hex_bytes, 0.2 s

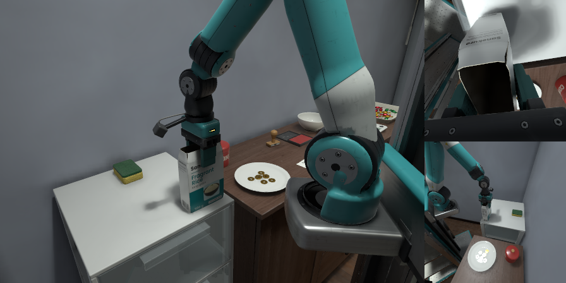R -34 321 609, 0 100 0, -61 0 79, 47. Camera 1343, -1 42 91, 100 2 0

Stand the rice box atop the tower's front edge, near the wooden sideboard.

8067FD81A800800800889
